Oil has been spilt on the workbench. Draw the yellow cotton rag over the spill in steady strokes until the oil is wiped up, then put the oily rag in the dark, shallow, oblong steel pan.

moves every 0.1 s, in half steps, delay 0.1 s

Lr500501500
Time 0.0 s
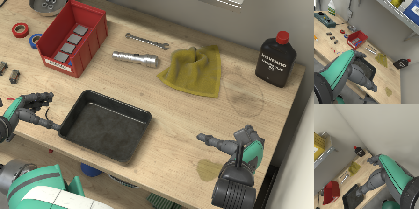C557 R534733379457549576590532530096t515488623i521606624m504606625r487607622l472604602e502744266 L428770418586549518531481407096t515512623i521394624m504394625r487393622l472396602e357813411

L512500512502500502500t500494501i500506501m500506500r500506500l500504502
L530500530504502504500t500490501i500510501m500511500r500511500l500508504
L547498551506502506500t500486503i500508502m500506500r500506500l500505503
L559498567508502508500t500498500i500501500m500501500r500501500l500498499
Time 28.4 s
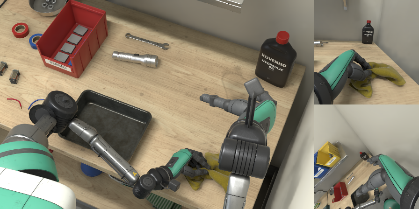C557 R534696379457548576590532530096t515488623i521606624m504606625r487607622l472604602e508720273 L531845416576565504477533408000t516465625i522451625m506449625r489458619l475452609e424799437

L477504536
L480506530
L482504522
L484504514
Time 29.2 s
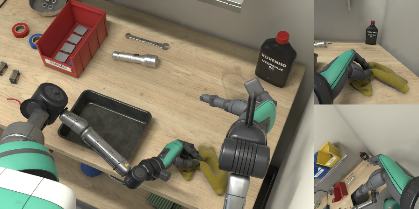C557 R534696379457548576590532530096t515488623i521606624m504606625r487607622l472604602e508720273 L525845422576565505477533408000t516465625i522451625m506449625r488456620l475451609e418794441

L505504464
L511504460
L513504456
R502500500 L515504456
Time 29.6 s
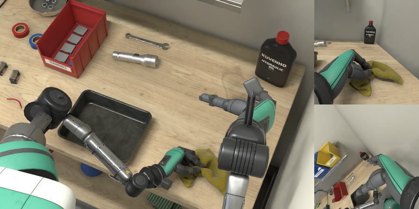C557 R534696379457549576590532530096t515488623i521606624m504606625r487607622l472604602e508720273 L526845415576565505477533409000t516465625i522451625m506449625r488456620l474451609e420797439

L515502456e530518484
L515502460e528516484
L513502464e524514484
L510502470
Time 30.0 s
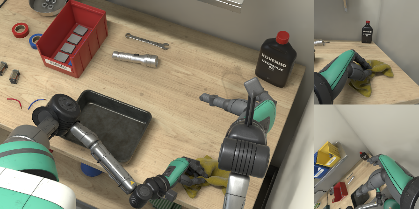C557 R534696379457549576590532530096t515488623i521606624m504606625r487607622l472604602e508720273 L529845407575565505477533408000t516465625i522451625m506449625r488456620l474451609e426801436

L508502478
L504500486
L502486492
L502466498
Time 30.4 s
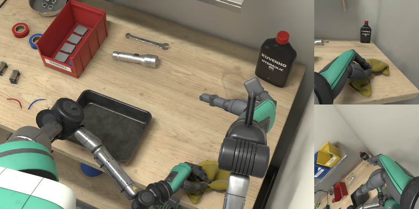C557 R534696379457549576590532530096t515488623i521606624m504606625r487607622l472604602e508720273 L530845403575566504477533408000t516465625i522451625m506449625r488456620l474451609e429803433

L500444504
L496428510500502500500
L488414522498506500500e477452534
L481408534498510500500e461436541
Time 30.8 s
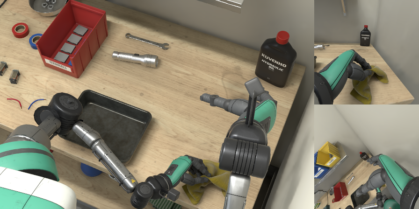C557 R534696379457548576590532530096t515488623i521606624m504606625r487607622l472604602e508720273 L530833404575566503476532409000t516465625i522451625m506449625r489457619l473451609e428800436

L475406544498512502500e445426543
L471408550498514502500e431420537
L465418557498516502500e413412531
R500498498 L459428567498516502500
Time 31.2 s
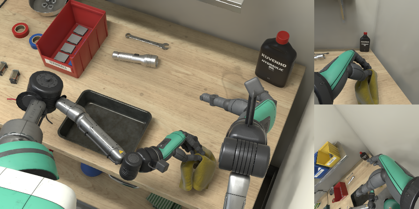C557 R534696379457548576590532530096t515488623i521606624m504606625r487607622l472604602e508720273 L524813413575566495467531411000t516465625i522451625m506449625r489458619l473451609e417785444

L453446579498516502500
L449464587498518502500
L445480591496518504500
L441490591496518504500
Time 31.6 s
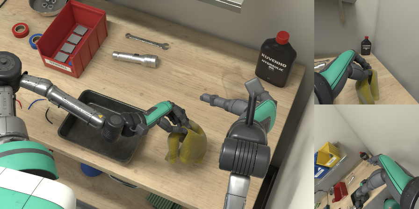C557 R534695379457548576590532530096t515488623i521606624m504606625r487607622l472604602e508720273 L514803429572567485456529415000t516465625i522451625m506449625r489458619l473451609e394765446

L435496587496518502500
L429498583498520502500
L419500569498520504500
L411500555496518504500
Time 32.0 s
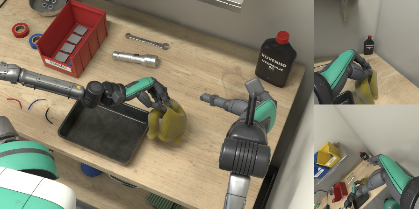C557 R534695379457548576590532530096t515488623i521606624m504606625r487607622l472604602e508720273 L500802447569568475444527421000t516465625i522451625m506449625r489458619l473451609e376749437

L403502536496518502500
L398504520498516502500
L396506504498516502500
L396506494498514504500
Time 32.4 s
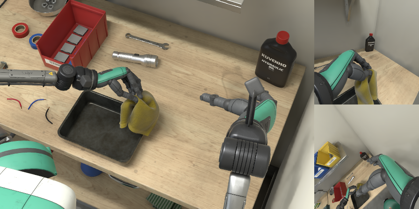C557 R534695379457548576590532530096t515488623i521606624m504606625r487607622l472604602e508720273 L479802453564568466435524428000t516465625i522451625m506450625r489458619l473451609e362746426

L404504490498512504500
L416504491498512502500m499513493
L434504493498510502500
L448504495498508502500
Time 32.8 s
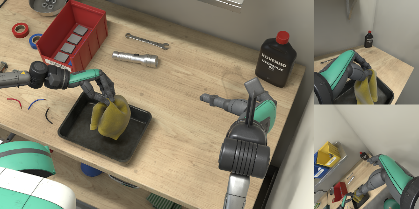C557 R534695379457548576590532530096t515488623i521606624m504606625r487607622l472604602e508720273 L459803452561569460430523433000t516465625i522451625m505450625r489458619l473451609e351744412

L472502498
hold
L500500498
L502500498500502500500
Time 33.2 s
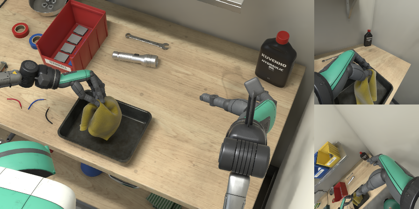C557 R534695379457548576590532530096t515488623i521606624m504606625r487607622l472604602e508720273 L454804451559569458428522434000t516465625i522451625m504450625r489458619l473451609e349743408

hold
hold
hold
hold
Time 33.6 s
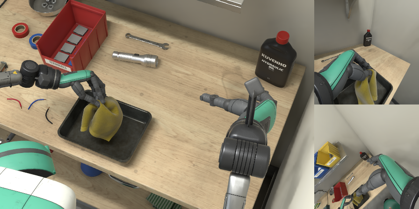C557 R534695379457549576590532530096t515488623i521606624m504606625r487607622l472604602e508720273 L454804451559569458427522435000t516465625i522451625m504450625r489458619l473451609e349743408

hold
hold
hold
hold
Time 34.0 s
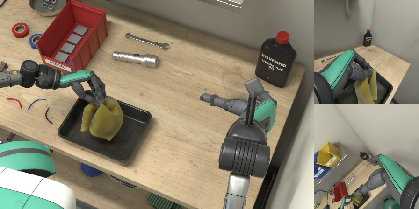C557 R534695379457548576590532530096t515488623i521606624m504606625r487607622l472604602e508720273 L454804451559569458427522435000t516465625i522451625m504450625r489458619l473451609e349743408

hold
hold
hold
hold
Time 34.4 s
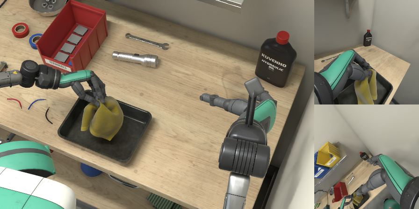C557 R534695379457549576590532530096t515488623i521606624m504606625r487607622l472604602e508720273 L454804451559569458427522435000t516465625i522451625m504450625r489458619l473451609e349743409

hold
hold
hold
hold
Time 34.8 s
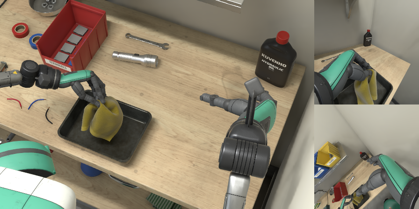C557 R534695379457548576590532530096t515488623i521606624m504606625r487607622l472604602e508720273 L454804451559569458427522435000t516465625i522451625m504450625r489458619l473451609e349743409

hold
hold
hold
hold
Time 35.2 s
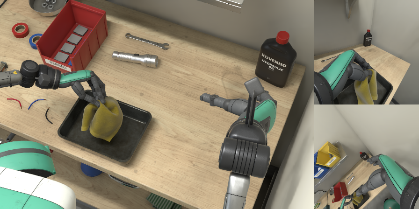C557 R534695379457548576590532530096t515488623i521606624m504606625r487607622l472604602e508720273 L454804451559569458427522435000t516465625i522451625m504450625r489458619l473451609e349743409

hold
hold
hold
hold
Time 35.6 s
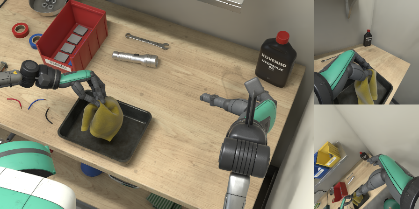C557 R534695379457549576590532530096t515488623i521606624m504606625r487607622l472604602e508720273 L454804451559569458427522435000t516465625i522451625m504450625r489458619l473451609e349743409

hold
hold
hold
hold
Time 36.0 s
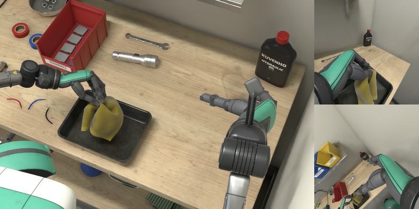C557 R534695379457548576590532530096t515488623i521606624m504606625r487607622l472604602e508720273 L454804451559569458427522435000t516465625i522451625m504450625r489458619l473451609e349743409

L500524500
L500552500
L500572502
L502582500
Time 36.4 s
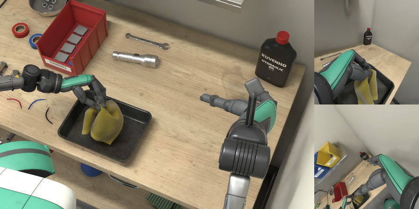C557 R534695379457548576590532530096t515488623i521606624m504606625r487607622l472604602e508720273 L454811451559569458427522435000t516465625i522451625m504450625r489458619l473451609e350746410

L502588500e506558524
L502588500e508562522
L500580500e510552520
L500570500e510544516
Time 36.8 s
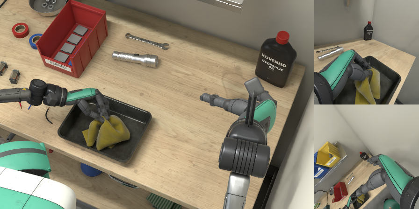C557 R534696379457549576590532530096t515488623i521606624m504606625r487607622l472604602e508720273 L455830452559568458428522435000t516465625i522451625m504450625r489458619l473451609e351759415

L500554500e510536512
L500538500500502502500e506524508
L500518500
hold
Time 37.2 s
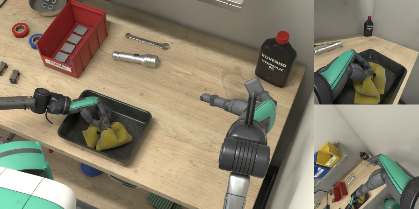C557 R534695379457548576590532530096t515488623i521606624m504606625r487607622l472604602e508720273 L455840452559568457427522435000t516465625i522451625m504450625r489458619l473451609e353767418

L498502498
hold
Lt506454474
L500498500t503466485i498514494m500502498r498490503l497492502
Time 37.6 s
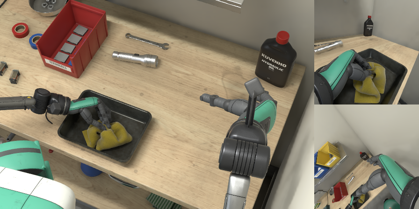C557 R534695379457548576590532530096t515488623i521606624m504606625r487607622l472604602e508719273 L455840452559569457427522435000t516465625i522451625m504450625r489458619l473451609e353767418

L500494500t500502501i500481504m499475504r497465507l494472503
L500490500t500537501i501455502m500458502r498449504l499455497
L500488500t502545499i504451499m501457500r500455499l502460493
L500486500t500540497i502465496r502474496
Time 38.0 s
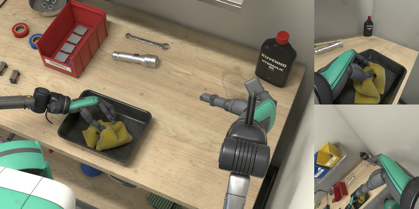C557 R534695379457548576590532530096t515488623i521606624m504606625r487607622l472604602e508719273 L455839452559569457427522435047t515482628i520422629m504418628r486416626l468415610e353766418

L500484500t500517497m500486497r501488497l502490495
L500478500t500505499i500493498l501496498
L500470500r500498499
L500462500t500499500
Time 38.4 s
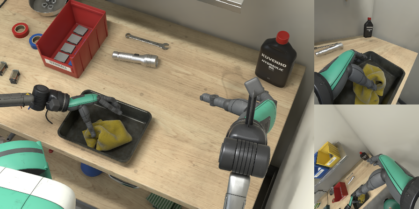C557 R534695379457549576590532530096t515488623i521606624m504606625r487607622l472604602e508719273 L455835452559569457427522435094t515509624i521401626m504398625r487398622l472399604e352764418

L500452502
L496442506
L488434510500498500500
L478430516
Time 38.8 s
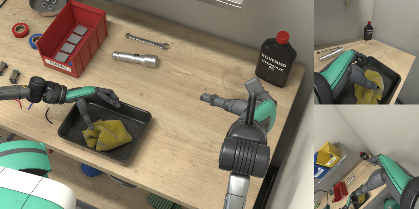C557 R534695379457548576590532530096t515488623i521606624m504606625r487607622l472604602e508719273 L454824453558569457427522435093t515508624i521401626m504398625r487398621l472399604e351756416

L470430522e490462472
L470436524e492470474
L472444522e494474478
L476452518
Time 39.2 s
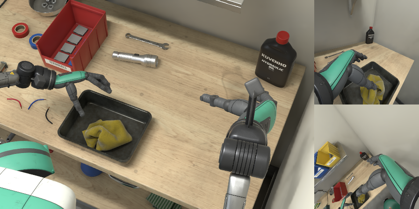C557 R534696379457548576590532530096t515488623i521606624m504606625r487607622l472604602e508720273 L448810457558569458427522435093t515508624i521401626m504398625r487398621l472399604e349748410

L480460516
L488476510
L496490504
L500498500
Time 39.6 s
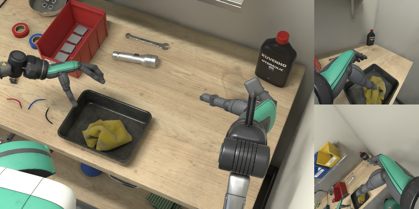C557 R534695379457548576590532530096t515488623i521606624m504606625r487607622l472604602e508719273 L444803459559569458427522435093t515508624i521401626m504398625r487398621l472399604e349743408

R500500500
hold
hold
hold
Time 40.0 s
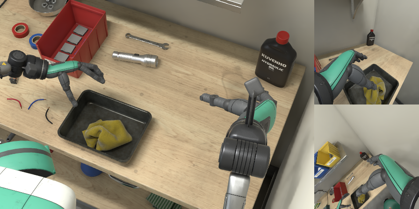C557 R534696379457549576590532530096t515488623i521606624m504606625r487607622l472604602e508720273 L444803459559569458427522435093t515508624i521401626m504398625r487398621l472399604e349743407

hold
hold
hold
hold
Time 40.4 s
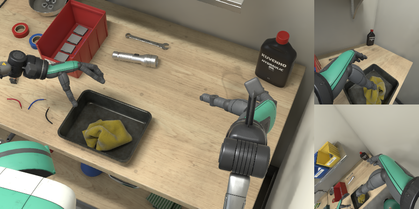C557 R534696379457548576590532530096t515488623i521606624m504606625r487607622l472604602e508720273 L444803459559569458427522435093t515508624i521401626m504398625r487398621l472399604e349743408

hold
hold
hold
hold
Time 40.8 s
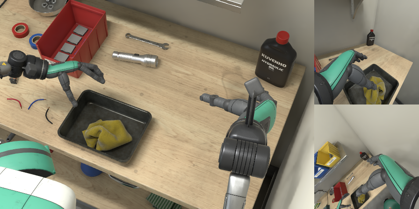C557 R534696379457548576590532530096t515488623i521606624m504606625r487607622l472604602e508720273 L444803459559569458427522435093t515508624i521401626m504398625r487398621l472399604e349743408

hold
hold
hold
hold
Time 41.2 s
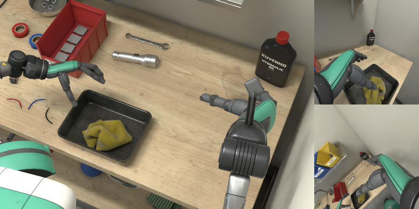C557 R534696379457548576590532530096t515488623i521606624m504606625r487607622l472604602e508720273 L444803459559569458427522435093t515508624i521401626m504398625r487398621l472399604e349743408

done
